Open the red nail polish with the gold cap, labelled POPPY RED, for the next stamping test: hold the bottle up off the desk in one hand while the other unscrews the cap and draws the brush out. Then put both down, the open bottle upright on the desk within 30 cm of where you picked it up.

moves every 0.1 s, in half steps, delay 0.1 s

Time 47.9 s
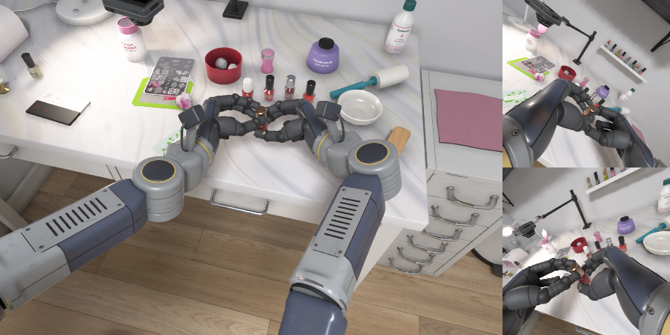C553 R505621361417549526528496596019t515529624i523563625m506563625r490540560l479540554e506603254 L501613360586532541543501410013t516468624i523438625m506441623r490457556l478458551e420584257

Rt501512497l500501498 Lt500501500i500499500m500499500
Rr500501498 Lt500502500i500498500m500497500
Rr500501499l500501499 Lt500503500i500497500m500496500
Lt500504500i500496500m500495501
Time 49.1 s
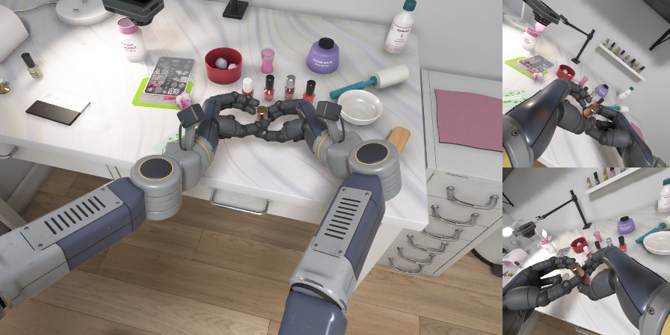C553 R505621361416548526528496596019t515529624i523563625m507563625r489542556l478541551e506604254 L501613360587532537538501408030t515476625i524431625m506431625r490459564l478460558e420583257

R496498499498498506500 L495496507501536498500r500501501l501500501
R498498499500500506500 L495498507500536496500r500501501
R498498499500500506500 L498498506499536497500t500499500i500501500
R496498499 L498498506501536498500
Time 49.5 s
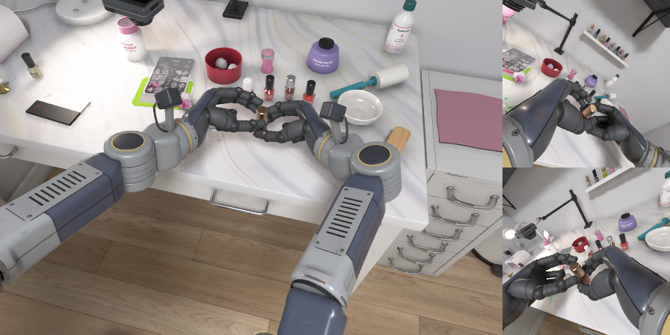C553 R505621361414544525527499596019t515529624i523563625m507563625r489542556l478541551e506603255 L502613361594531512513499401030t515476625i524431626m506431625r490460566l479460559e421581261

L500498504501534498500t500498500
L500500504499532497500i500501500m500501500l500501501
L501500503499530497500i500501500
L500498500501518498500
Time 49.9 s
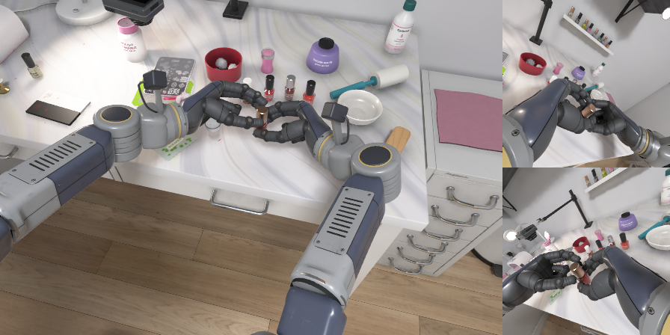C553 R505621361413543525527500596019t515529624i523563625m507563625r489542556l478541551e505603255 L502613361595530490490499401028t515474625i524432625m506431625r490460566l479460559e421582272

L501496498501506498500
hold
hold
L498498499500500500500
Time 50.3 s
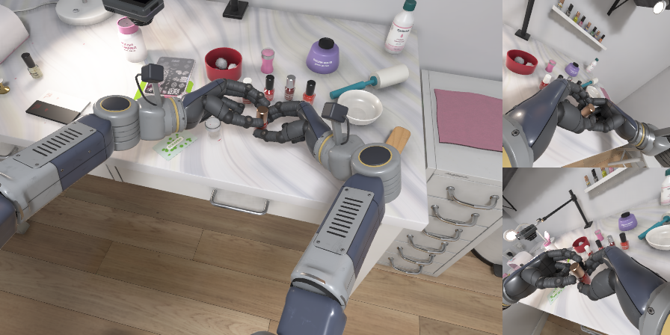C553 R505621361413543525527500596019t515529624i523563625m507563625r489542556l478541551e505603255 L503613361593529479478499402026t515474625i524433625m506432625r490460566l479461560e420582276

hold
L498498499m500501500
L501498498501500503500
L503498499500500506500
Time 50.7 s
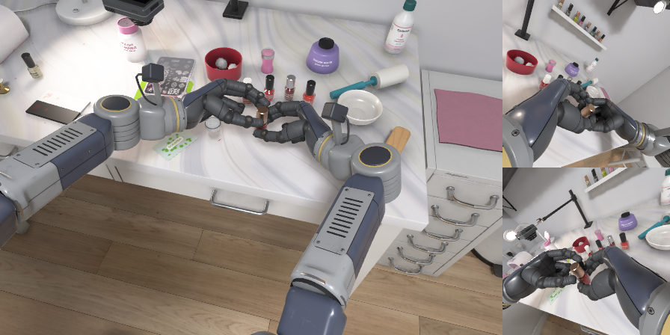C553 R505621361413543525527500596019t515529624i523563625m507563625r489542556l478541551e505603255 L503613361593529479478499402026t515474625i524433625m506433625r490460566l479461560e420582276

hold
Lm501499501
hold
R496498499500500500500 Lt500494500i500505500m500504501
Lm500505500
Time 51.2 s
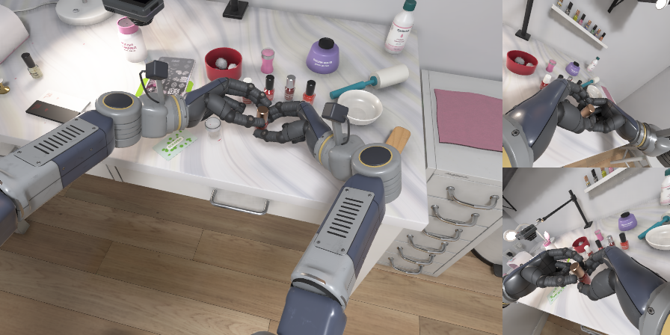C553 R505621361413543525527500596019t515529624i523563625m507563625r489542556l478541551e505603255 L503613361593531479478499402026t515474625i524433625m507434625r490460566l479461560e420581277

Lt500494500i500506500m500506500
L498498499t500499500i500506500m500501500
Lt500498499i500501499m500502499
Lt500492498i499502499m499504498r500500499l500499499
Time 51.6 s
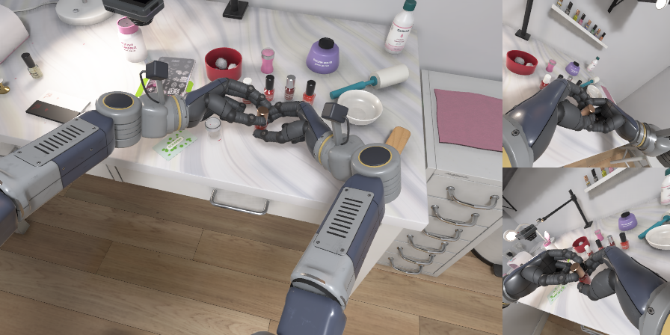C553 R505621361413543525527500596019t515529624i523563625m507563625r489542556l478541551e505603255 L503613361593531479478499402017t515470625i524438626m507437626r490460566l479461560e420581277

Lt501488497i499503499m499505498r500500497l501500497
Li499504499l501500497
Lr500500497l501500497
Lr500500497l501500497
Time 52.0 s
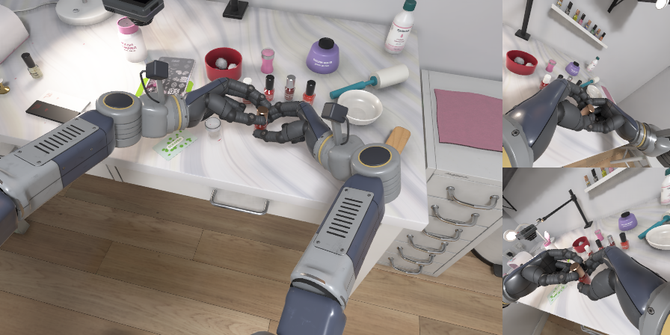C553 R505621361413543525527500596018t515529624i523563625m507563625r489542556l478541551e505603255 L503613361593531479478499402015t515468625i524438626m506438626r490460564l479461558e420581277

Lm500505498r500500497
Lr500500497l500500498
Rt500512497i500495499r500501499
Rt502526490i499488496m499487494r500500501 Lt502476491i498511496m500512495r500499499l500499499
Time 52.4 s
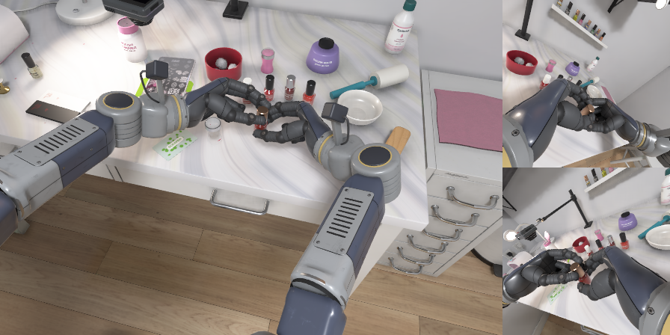C553 R505621361413543525527500596018t515529624i523563625m507563625r489542556l478541551e505603255 L503613361593531479478499402015t515468625i523438625m506438626r490460560l479461554e420581277

Rt505544476i497478491m498478488l501500501 Lt505458477i497521491m499521489
Rt509553463i495471486m498471482 Lt509446460i495530484m498529482r499499499l500499499
Rr500501499l501500500 Ll500499499
R500498496498512499500t508553463i494472486m495470482l500500499 L497498497500488500500t509447461m496530482r500499498l500499499
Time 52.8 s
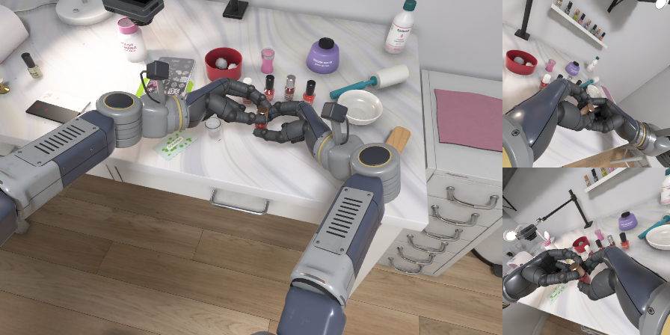C553 R505621361413543525527500596016t516531624i525561625m509562624r490542557l479541552e505603255 L504613361593531479478498402012t516466624i524439625m508438625r490460559l479460553e420581277

R499500491498536499500 L496498494502466501500i494530484m497530481l500499499
R498498488498550499500e462548429 L496496490502450501500l500499499
R496496488498554499500e458544434 L496494490502444501500m497532480r500499499
R497496492500544500500t512550465i493470484m497465478e462534455 L495496496502456501500
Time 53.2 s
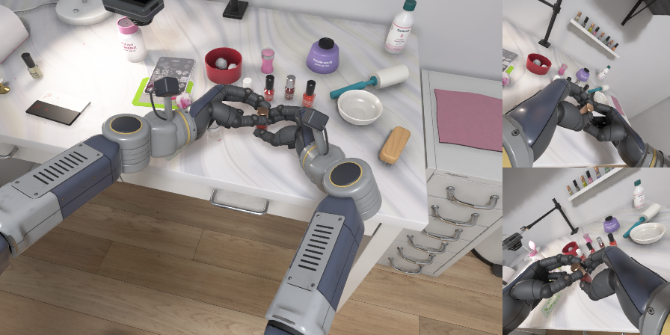C553 R505621361423544546552501586015t511535622i526563626m508566627r490543556l478541551e500610246 L504613360595532504504499400011t513464623i524439625m507436627r490459557l478458552e421581266

R497498497500522500500t515547468i493469484m496462476 L493498501502476501500t513450463m497535477r499499499l500500499
Rm496460474
hold
Rt519546468i494468483m497460473
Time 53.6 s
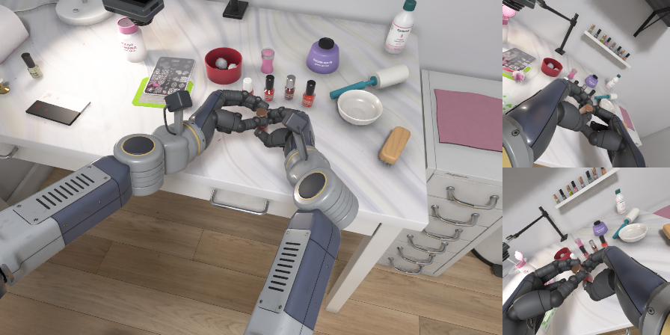C553 R504621361430545556563501578014t507537621i525563626m508568628r490543556l478541551e496614240 L504613360593532518519500402011t511463623i524439625m507435627r490458556l478458551e421581260

R501500492500512500500 L495496502502490501500t515450464m497536476r500499500
R499500491500526500500t520546468 L496496500502474501500
R500498494500528500500 L494496500502472501500
Rt522545469m498459472 L492496503502484501500i494531484m497536475
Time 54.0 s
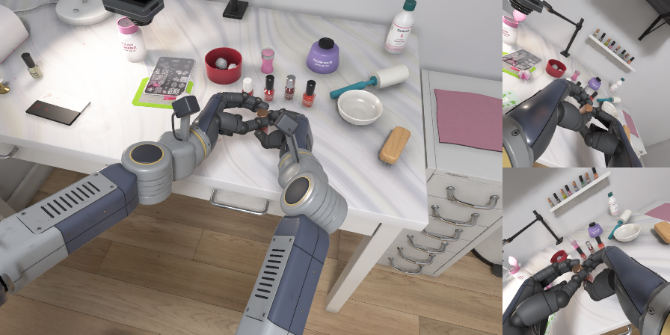C553 R504621361436545563571502571013t506538620i524563626m507569628r490543556l478541551e493616238 L504613360591533527528500404011t511463622i524439625m507435628r490457556l478458551e421582259

hold
Lt516451464m497537474
R504500495t523546468i494467482m498459471
R502500494501512498500 L493496501502488501500
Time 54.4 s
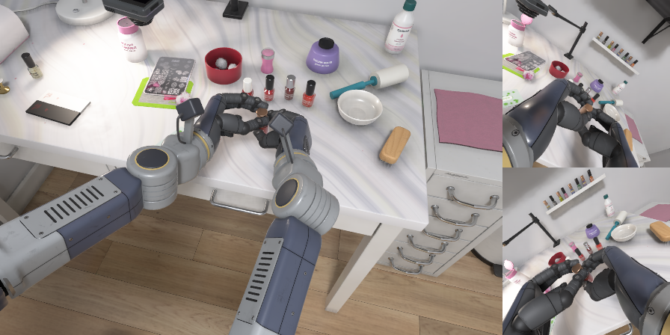C553 R504621361438544565573502569014t507537621i524563626m507569628r490543556l478541551e491617238 L504613360590533530531500405011t512463623i524439626m507435628r490457556l478458551e421582259

R500500494499524497500 L494496500502476501500
R499498493498524499500t515552462i494469483m499468479 L498498495502476501500t511449463i494532482m498533477
R501496496500514500500t503556460i496477488m500481490 L498498495t507448462m498529481
Rt499556461m500484492
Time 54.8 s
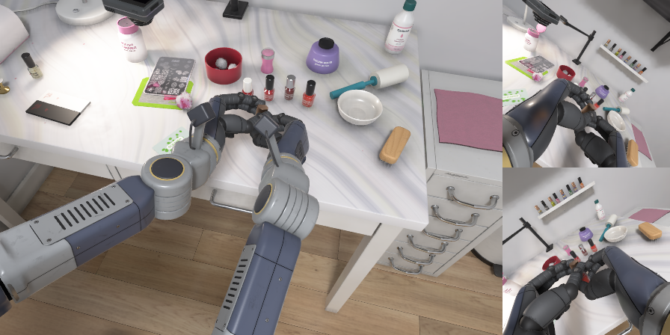C553 R504621360447546572581501559010t529529624i523555623m505552618r490543556l478541551e485620237 L503613361585533542544502410011t521465624i524438626m506441624r490457556l478458551e421582259

R504498501
hold
Rt497551469i497481490m500486494 Lt504452468i495529485m498525485r500500499
Rt495545476i498484492m500489496r500501499l500501499 Lt503457475i496525488m498522488
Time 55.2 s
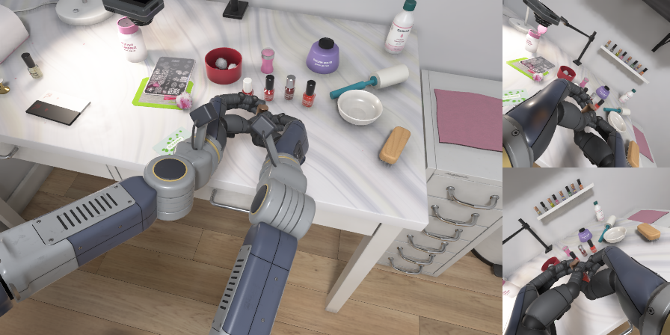C553 R504621360448546572581500558010t528529624i523556623m505553619r490543556l478541551e484621237 L504613361584533543544502410011t520465624i524439626m506441624r490457556l478458551e421582260

Rt493539482i498488495m500492498r500501498 Lt501464481i496521490m499518490r500499499
R503498499t491532487i497492497m501495499 Lt500470487i496517493m499515493l500499499
Rt491526491i498495498m501497500 Lt501476491i498513495m501511495
Rt493523492i499495498 Lt502478493i500512496m503510496
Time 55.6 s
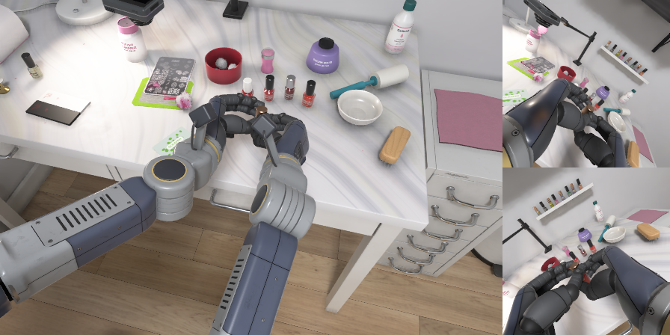C553 R504621360448546572582501558014t521529624i523558624m505558623r490544555l478542550e484621237 L503613361584533543545502411012t517467624i522440625m504441624r490456555l478458550e421582259

Rt494521493i499495498r500500501 Lt501480493i500510497m500509496l501501501
Rt496519494i499495498 Lt501480493i499509497m500508496r500501500
Rt497518494i499496498 Lt500481493i499508497
Rt498509498i500498500m500496499 Lt500483495i499507498m500507497
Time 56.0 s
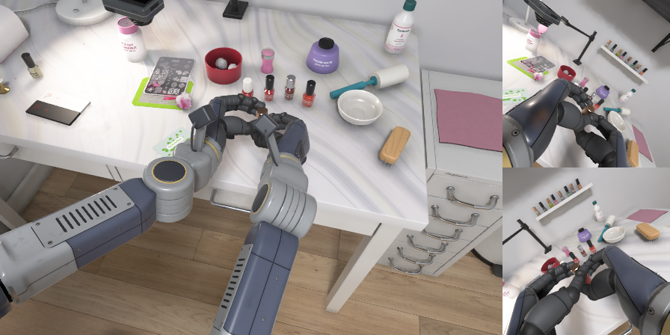C553 R505621361448546572582501558016t518529624i523559624m505561624r490544555l478543550e484621237 L504613361585533542544501410013t517468625i523440625m506441625r490456555l478458550e421583259

Rt500501500i500500501m500499500r500500499 Lt499484495i500506498m500506497
Rt500499500i500501500m500501500 Lt499485496m500505498
Rt500498500i500503500m500503500 Lt499486496i499505498
Rt500498499i500504499m500504500
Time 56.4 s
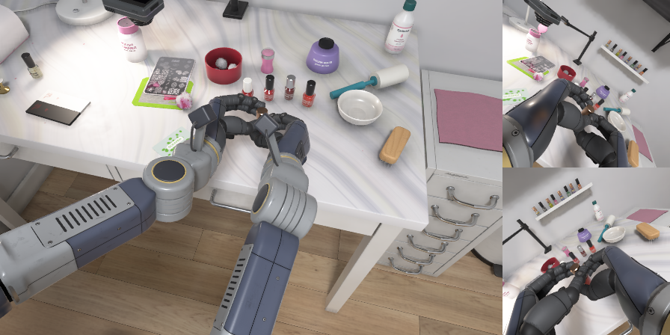C553 R505621361448546572582501558020t518526625i523560625m505562625r490543555l478542550e484621237 L503613361585533542544501410014t516469625i524441625m506440625r490457555l478458550e421583259

Rt499494499i500509500m500508500r500499502l500499502 Li499504499m500505498
Rt498493499i500510500m500508500r500499504 Lt500487496
Rt498496500m501506501r500498507l500499504
Rr500499504l501498506
